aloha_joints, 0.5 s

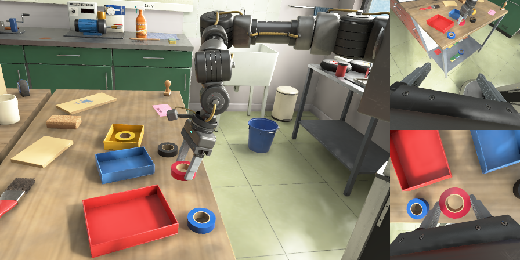R joints 83 63 -97 111 -72 -25 -20, 497 -449 78, 29 -13 -95, -42 -91 0, 67. L joints 74 46 -64 130 -58 0 -95, 442 81 253, 12 -76 -64, -99 -9 -8, 110. Torso joints 843. Camera 977 34 535, -65 -62 -45, -71 70 7
[1.295, 0.799, -1.120, 2.268, -1.008, 0.001, -1.657, 1.00, 1.454, 1.104, -1.699, 1.933, -1.260, -0.434, -0.352, 0.61, 0.843]

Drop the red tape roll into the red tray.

[1.300, 0.799, -1.118, 2.269, -1.010, 0.005, -1.652, 1.00, 1.512, 0.885, -1.717, 1.475, -1.161, -0.285, -0.684, 0.52, 0.841]
